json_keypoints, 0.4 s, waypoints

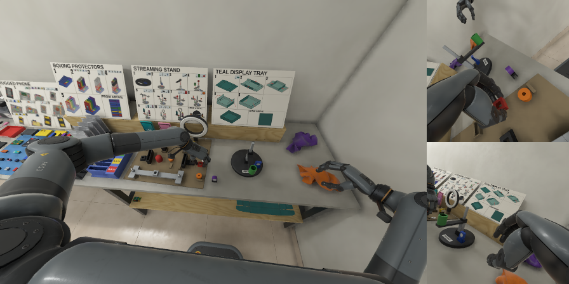R 430 -404 183, 32 50 -81, 82 28 49, 36, tips 17 20 124, 26 73 125, 6 73 125, -15 73 121. L 515 116 55, 1 0 -100, 5 100 0, 21, tips 17 -27 123, 25 -64 125, 6 -64 124, -13 -41 58. Head 6 50. Camera 127 8 709, 64 7 -77, 10 -99 0
{"right": {"points": [391.9, -463.5, 279.6, 406.9, -411.9, 168.7, 453.0, -396.3, 196.3], "thumb": [17.2, 20.4, 123.6], "index": [25.9, 72.9, 124.7], "middle": [5.6, 72.6, 124.6], "ring": [-14.9, 73.2, 121.2]}, "left": {"points": [513.8, 116.7, 174.8, 516.4, 136.9, 54.8, 514.3, 95.9, 54.9], "thumb": [16.6, -26.8, 122.8], "index": [25.1, -64.3, 124.8], "middle": [5.6, -64.3, 124.5], "ring": [-13.4, -41.3, 57.6]}, "head": [0.102, 0.873]}

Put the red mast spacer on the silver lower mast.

{"right": {"points": [391.9, -463.6, 279.5, 406.8, -412.1, 168.6, 453.1, -396.4, 196.3], "thumb": [17.2, 20.8, 123.8], "index": [25.8, 72.7, 124.8], "middle": [5.6, 72.8, 124.7], "ring": [-15.4, 73.1, 121.2]}, "left": {"points": [530.9, 50.4, 239.6, 532.2, 63.3, 119.6, 531.3, 36.8, 119.7], "thumb": [18.3, -40.3, 119.1], "index": [24.2, -56.6, 122.5], "middle": [5.6, -57.0, 121.2], "ring": [-13.3, -41.4, 57.3]}}
